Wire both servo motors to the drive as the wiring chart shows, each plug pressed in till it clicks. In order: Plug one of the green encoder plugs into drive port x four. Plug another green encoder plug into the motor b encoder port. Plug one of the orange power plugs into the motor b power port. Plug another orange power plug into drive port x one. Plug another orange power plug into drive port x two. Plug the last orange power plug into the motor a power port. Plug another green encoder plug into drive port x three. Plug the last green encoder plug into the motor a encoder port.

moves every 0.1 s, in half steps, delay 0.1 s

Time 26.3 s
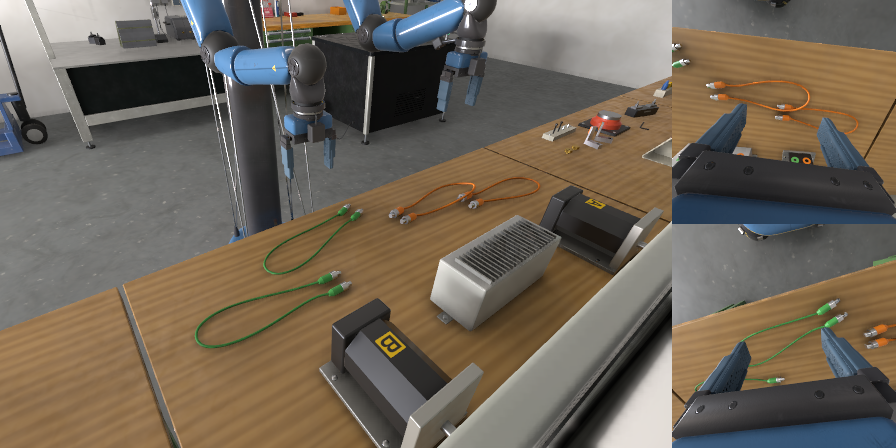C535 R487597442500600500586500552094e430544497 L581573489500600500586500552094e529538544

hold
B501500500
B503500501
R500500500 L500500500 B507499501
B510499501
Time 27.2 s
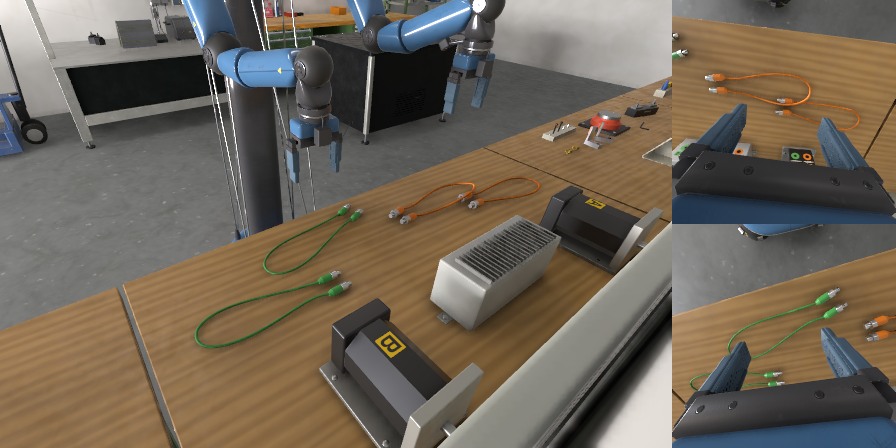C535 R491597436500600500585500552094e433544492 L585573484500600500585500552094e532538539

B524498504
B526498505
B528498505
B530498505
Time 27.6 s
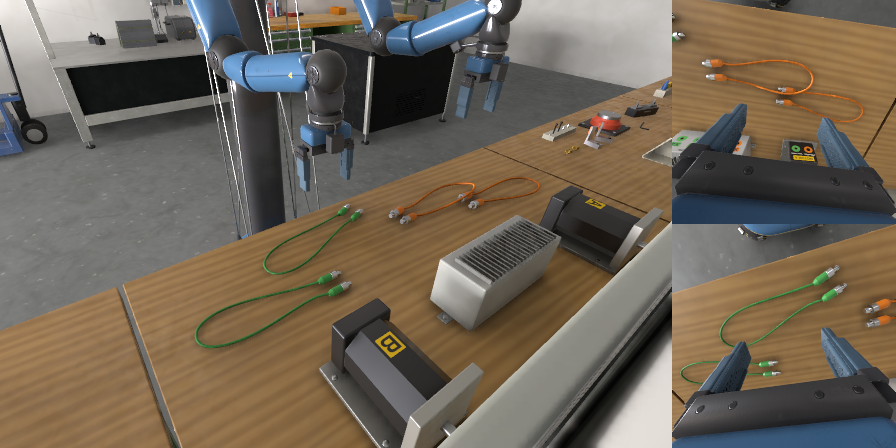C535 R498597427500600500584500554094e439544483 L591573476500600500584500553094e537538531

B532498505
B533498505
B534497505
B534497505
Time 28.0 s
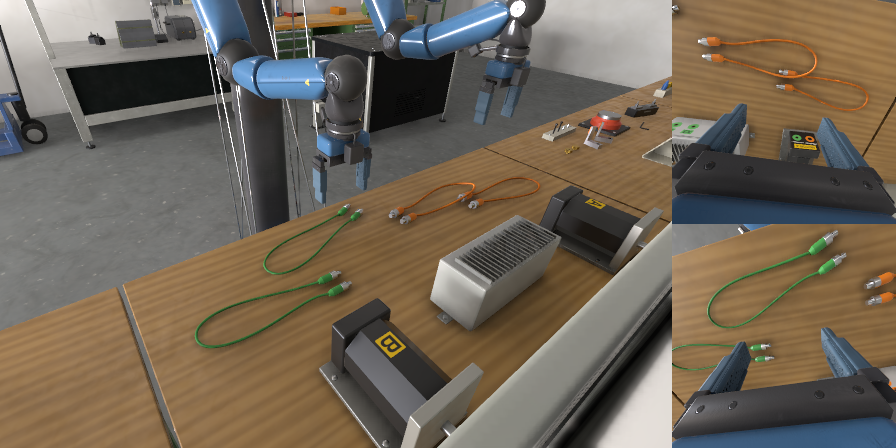C535 R507597415500600500584500555094e447544470 L599573466500600500584500555094e544538520

B534497506
B534498506
B533498505
B533498505
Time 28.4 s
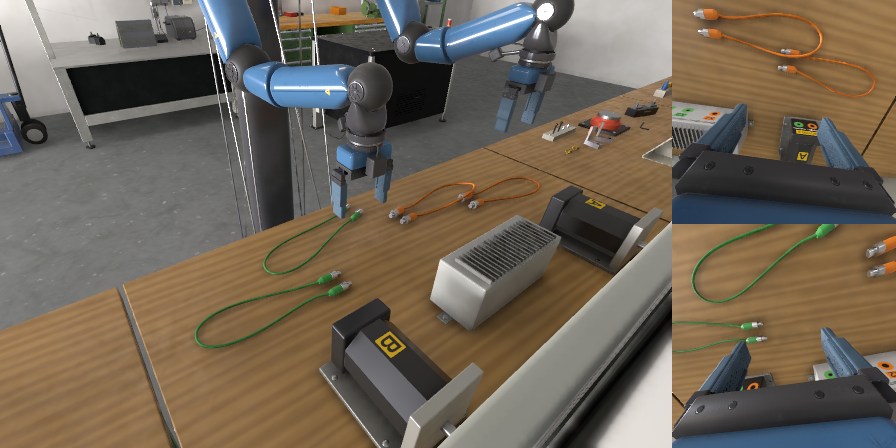C535 R516597403500600500583500556094e455544457 L608573455500600500583500556094e551538509

B532497505
B531497505
B528498505
B526498504
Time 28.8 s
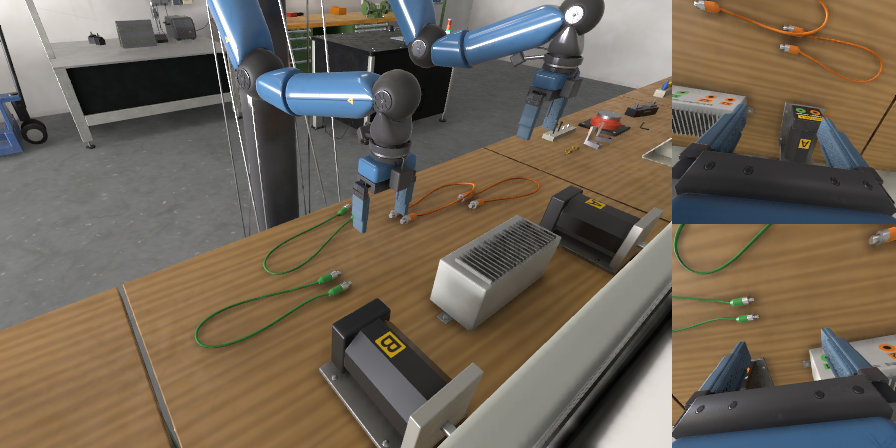C535 R525597391500600500582500558094e463544445 L616573445500600500582500557094e559538498

B524498504
B522498504
B519499503
B516499502
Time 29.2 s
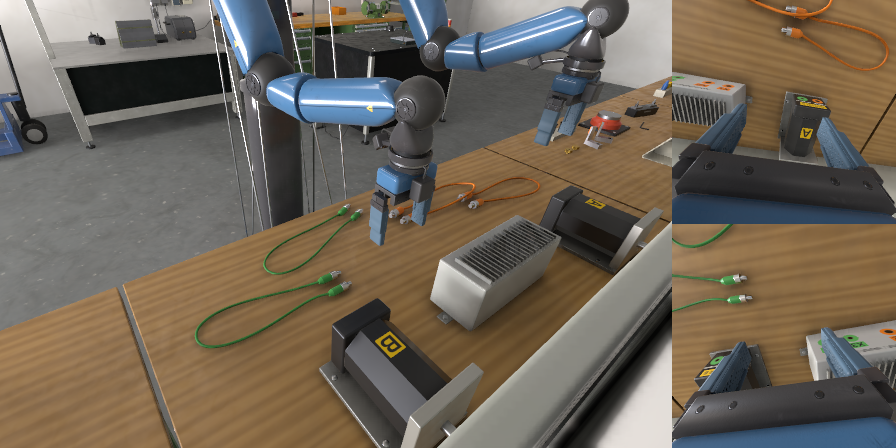C535 R532597383500600500581500559094e470544435 L622573438500600500581500558094e565538490

B513499502
B510499502
B507499501
B504500501
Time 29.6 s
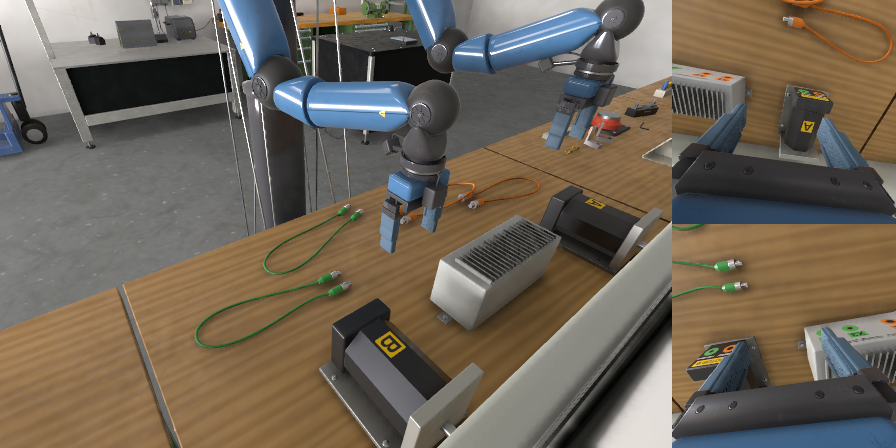C535 R535597379500600500581500559094e473544430 L625573434500600500581500559094e568538485

hold
hold
hold
hold
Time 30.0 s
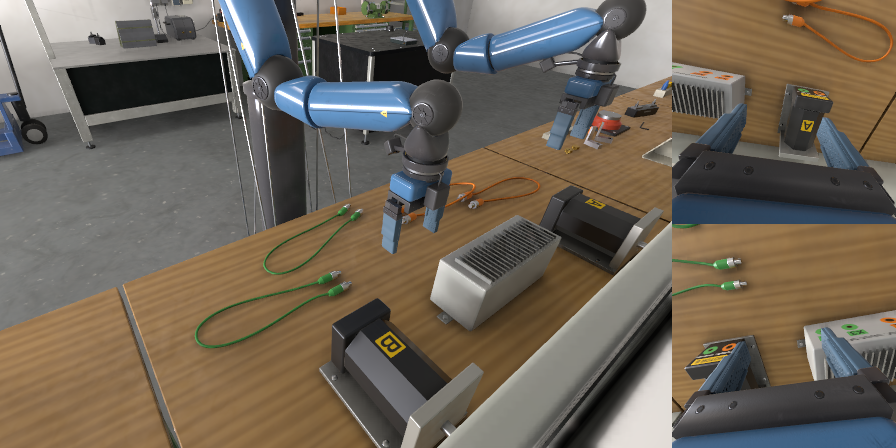C535 R536597379500600500581500559094e474544429 L626573434500600500581500559094e568538485

hold
hold
R500504500 L500504500
R500516500e500518500 L500516500e500518500
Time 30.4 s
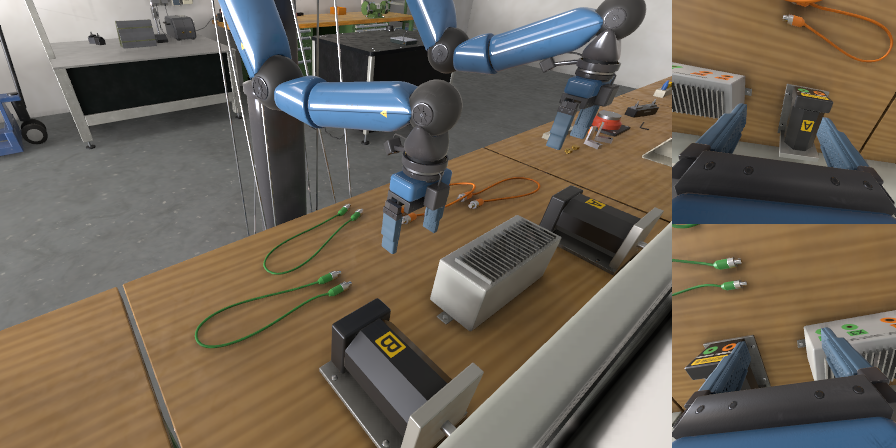C535 R536597379500600500581500559094e474544429 L626573434500600500581500559094e568538485

R500532502e500536500 L500532502e500536500
R500546502e500544500 L500546500e500544500
R500552500e500542500 L500552500e498544502
R500548498e500542500 L500548500e498542502
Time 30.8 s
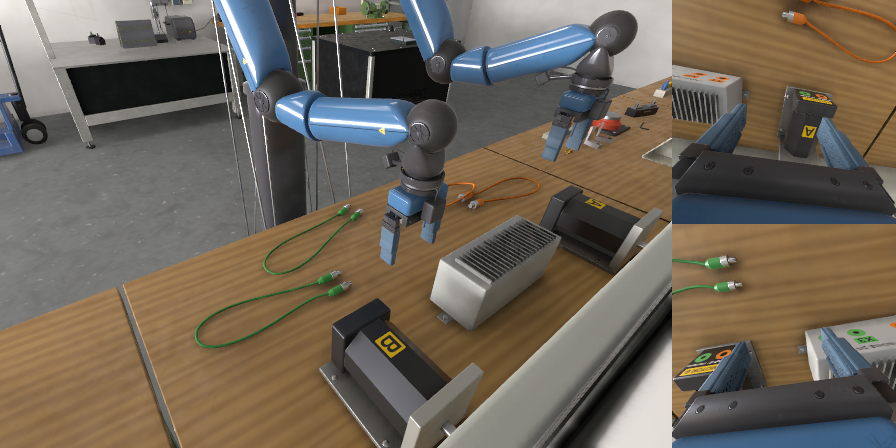C535 R536606379500600500581500559094e474551429 L626581434500600500581500559094e568544485

R498540500e500540500 L500540500e500540500
R500530500e500540500 L500530500e502538498
R500516502e500532500 L498516500e502530498
R500504500
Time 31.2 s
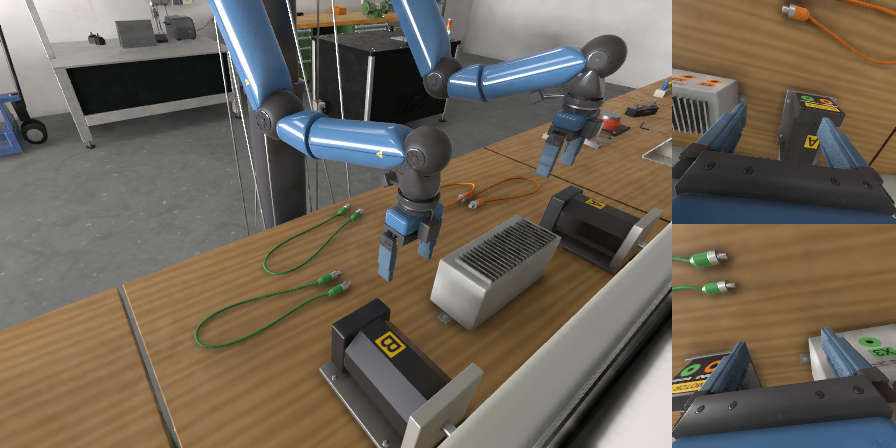C535 R536614379500600500581500559094e474560429 L626589434500600500581500559094e568553485

hold
hold
hold
R482500504500494500494 L474514492500494500494
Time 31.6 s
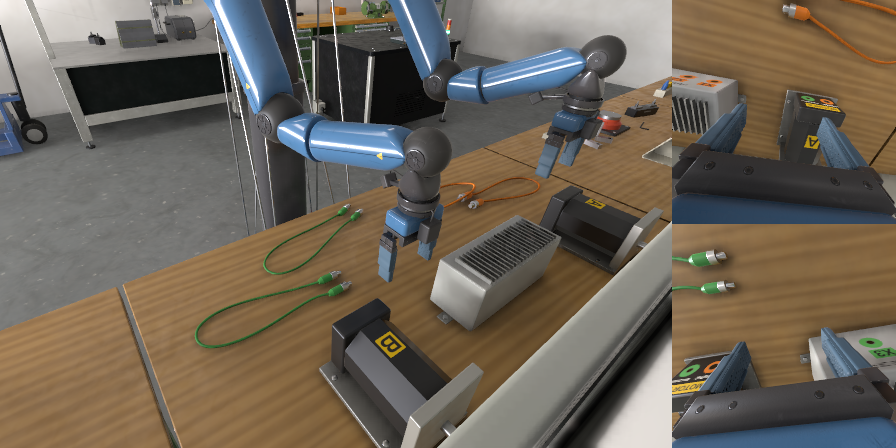C535 R536614379500600500581500559094e474561429 L626589434500600500581500559094e568555485

R464498509500486500485 L444526481500488500484
R452498509500480500500 L416528471500482500500
R444498509500476500473 L395524464500474500473
R436498511500470500500 L385522460500468500500
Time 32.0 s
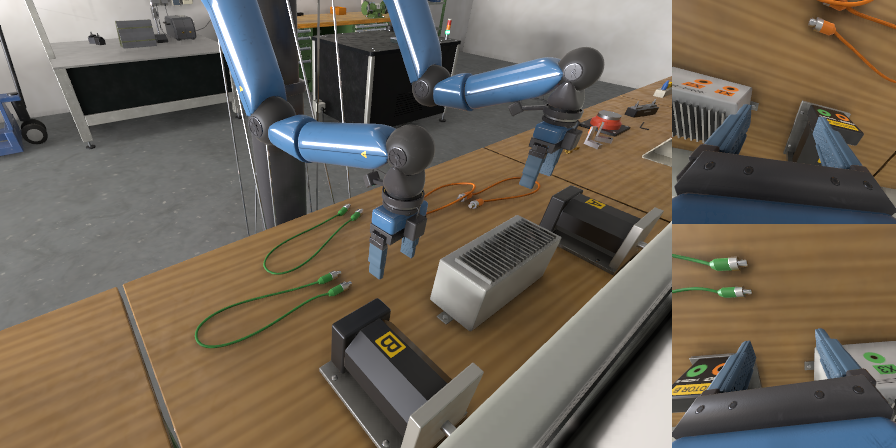C535 R528614380500600500573500568073e469564432 L612595429500600500574500568076e562558485

R430498513500464500490 L387518460500464500488
R430498513500458500500 L389512462500462500500
R434498513500456502490 L389510462500460502490
R434498513500456502500 L389512462498458502500
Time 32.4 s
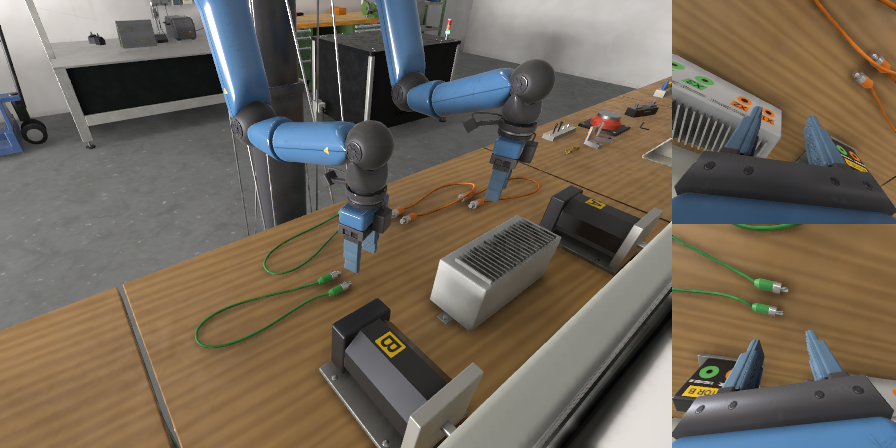C535 R513613383501600500551500586050e459568439 L587598420501600500552499585050e550562486

R434498511500454500489 L389516462498456500490
R434498511500454500500 L391518460500454500500
R436498511500454502495 L391520462500454502492
R436498513500452502500 L391520462500454502500
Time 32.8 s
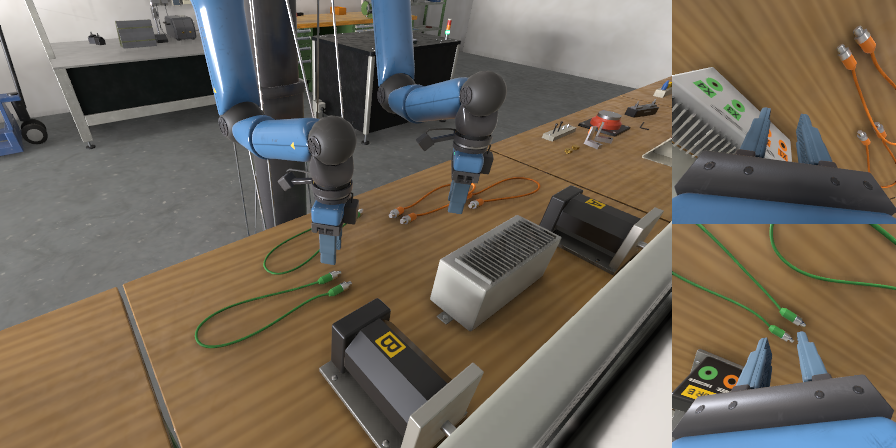C535 R499613385501600500518500598030e450570446 L563602412501600500521499598030e541564486

R436498513500454500500 L391522462500454502500
R434498511500454500500 L391520460498456500500
R434500511500454502500 L389520460498458500500
R432502513500456502500 L389520460498458502500
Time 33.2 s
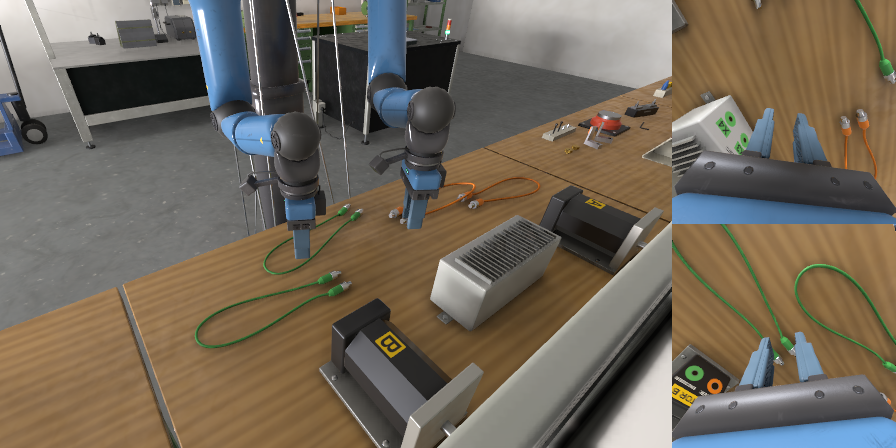C535 R484612388501600500483500598030e444570453 L539606403501600500487500599028e534563482

R432504513500458500497 L389522460498460502500
R436508511500466500500 L389528460500464502500
R444510509500472502500 L393536462500466500500
R452510509500478502500 L407540467498472500500
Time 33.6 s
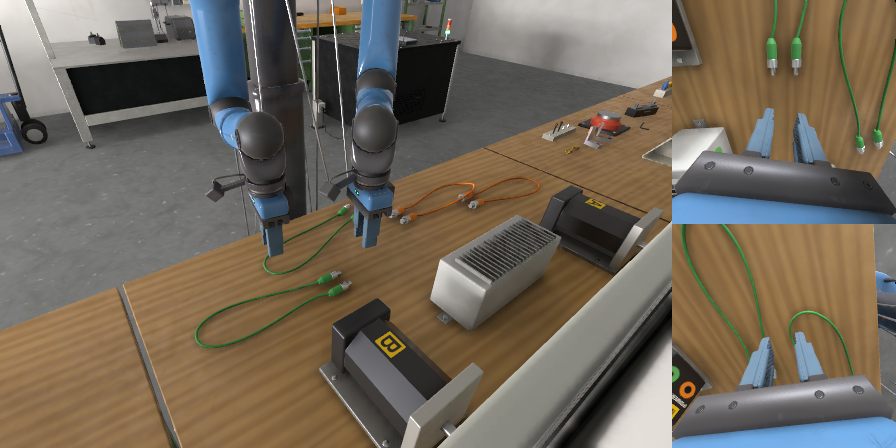C535 R470614390501600500455500590030e440570462 L514612394500600501459499591028e526559474

R458510509500482500500 L426542471498480502500
R468510507498488500500 L448534479498488502500
R476508504498494502500 L468524487498494502500
R486504504 L486514494
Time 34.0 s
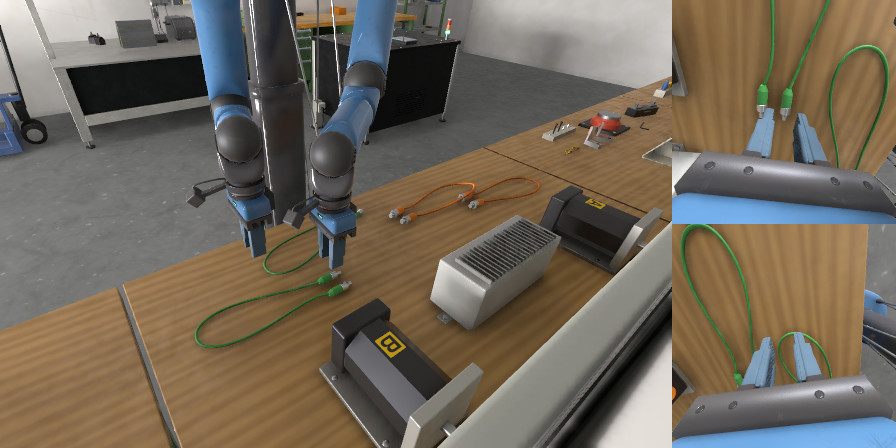C535 R461616392500600500445500584027e439570467 L500621389500600500447500585028e518553467

hold
R500500500500500500500 L500500500500500500500
hold
hold
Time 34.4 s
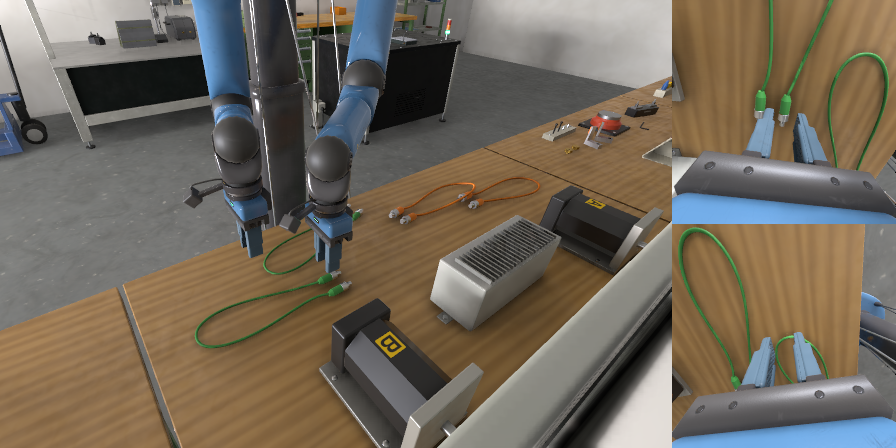C535 R460616392500600500444500583027e439569468 L498622388500600500447500585028e517553465

L498524500500498500500
L498550502500494500500
L498556502
L500546500
